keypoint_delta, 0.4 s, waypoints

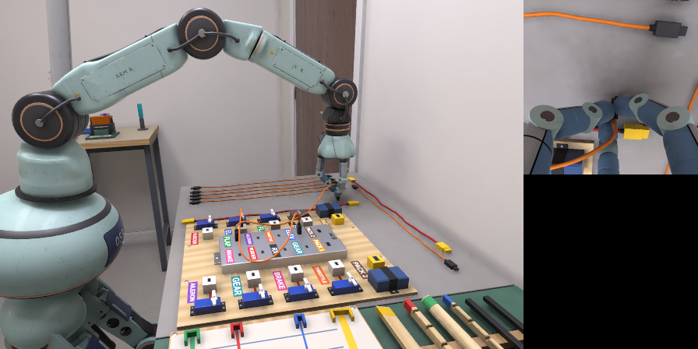R 186 333 869, 0 100 1, 97 0 -26, 6, tips 0 -5 142, 9 6 147, -16 6 149. Base. Camera 367, -1 31 95, 100 4 0

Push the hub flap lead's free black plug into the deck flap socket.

R503502495506500497494500501t500498504i491501496m512498495 B500500500
